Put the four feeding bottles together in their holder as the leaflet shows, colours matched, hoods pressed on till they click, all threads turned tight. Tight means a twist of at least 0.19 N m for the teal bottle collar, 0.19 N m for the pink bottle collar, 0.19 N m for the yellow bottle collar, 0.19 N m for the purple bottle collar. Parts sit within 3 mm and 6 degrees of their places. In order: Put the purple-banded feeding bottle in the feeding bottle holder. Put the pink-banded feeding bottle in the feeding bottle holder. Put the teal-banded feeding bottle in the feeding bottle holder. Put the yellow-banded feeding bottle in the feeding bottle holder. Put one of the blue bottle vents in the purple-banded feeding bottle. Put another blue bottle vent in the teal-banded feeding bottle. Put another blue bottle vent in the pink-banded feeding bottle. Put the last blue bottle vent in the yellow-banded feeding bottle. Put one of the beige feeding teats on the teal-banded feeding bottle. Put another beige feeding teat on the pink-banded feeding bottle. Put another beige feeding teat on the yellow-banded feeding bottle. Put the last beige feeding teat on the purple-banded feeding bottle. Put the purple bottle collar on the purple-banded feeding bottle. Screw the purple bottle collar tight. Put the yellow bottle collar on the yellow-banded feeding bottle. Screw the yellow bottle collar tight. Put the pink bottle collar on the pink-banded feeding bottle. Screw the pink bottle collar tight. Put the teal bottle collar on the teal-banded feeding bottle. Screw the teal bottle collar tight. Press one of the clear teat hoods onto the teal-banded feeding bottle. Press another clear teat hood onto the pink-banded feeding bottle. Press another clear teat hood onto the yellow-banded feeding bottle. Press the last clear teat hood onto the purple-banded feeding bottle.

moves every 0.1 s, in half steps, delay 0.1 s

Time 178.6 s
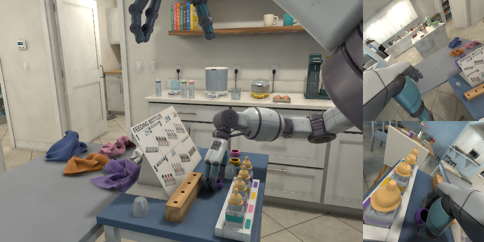C514 R531624498499600500447500415047t521522653i530589655m505589655e649587547 L497493401500600500596500471119t522514652i530370654m506370654e546503301

R500426500504450499500
R501428502504444499500
R505432503506442498500
R511432507506440498500
R519438508506440498500
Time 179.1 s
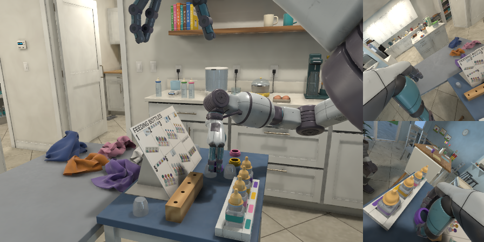C514 R532605499498600505489504401047t521522653i530589655m505589655e635577547 L496493401500600500596500471119t522514652i530370654m506370654e546503301

R532444510506442498500e468454511
R542450504507442499500e482440525
R549454496506442501500e489426534
R548454486506440501500e490422532
R547454482504442499500e487420529
